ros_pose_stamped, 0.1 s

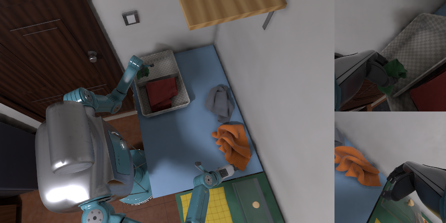R 605 -231 948, 25 0 -97, 97 0 25, 35, tips 15 22 124, 21 72 125, 4 72 125. L 358 528 902, -1 -17 -99, -5 -98 17, 17, tips 15 -29 125, 21 -61 125, 4 -62 125. Base. Camera 358 -256 2044, 5 37 -93, 95 -32 -7
right_pose: {position: {x: 0.6046, y: -0.2313, z: 0.9482}, orientation: {x: 0.700, y: 0.703, z: 0.092, w: 0.089}}
right_gripper: {position: 0.0353}
right_thumb: {thumb_x: 0.0153, thumb_y: 0.0218, thumb_z: 0.1243}
right_index: {index_x: 0.0210, index_y: 0.0716, index_z: 0.1255}
right_middle: {middle_x: 0.0041, middle_y: 0.0724, middle_z: 0.1252}
left_pose: {position: {x: 0.3576, y: 0.5281, z: 0.9020}, orientation: {x: 0.996, y: -0.025, z: -0.002, w: 0.085}}
left_gripper: {position: 0.0170}
left_thumb: {thumb_x: 0.0149, thumb_y: -0.0294, thumb_z: 0.1246}
left_index: {index_x: 0.0208, index_y: -0.0610, index_z: 0.1254}
left_middle: {middle_x: 0.0043, middle_y: -0.0618, middle_z: 0.1250}
base: {forward: 0.0000, left: 0.0000, turn_left: 0.000}

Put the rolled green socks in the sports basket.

right_thumb: {thumb_x: 0.0152, thumb_y: 0.0218, thumb_z: 0.1243}
right_index: {index_x: 0.0209, index_y: 0.0717, index_z: 0.1257}
right_middle: {middle_x: 0.0041, middle_y: 0.0729, middle_z: 0.1254}
left_pose: {position: {x: 0.3576, y: 0.5300, z: 0.8740}, orientation: {x: 0.996, y: -0.025, z: -0.002, w: 0.089}}
left_gripper: {position: 0.0144}
left_thumb: {thumb_x: 0.0152, thumb_y: -0.0309, thumb_z: 0.1244}
left_index: {index_x: 0.0207, index_y: -0.0599, index_z: 0.1251}
left_middle: {middle_x: 0.0043, middle_y: -0.0608, middle_z: 0.1245}
base: {forward: -0.0001, left: 0.0000, turn_left: 0.000}
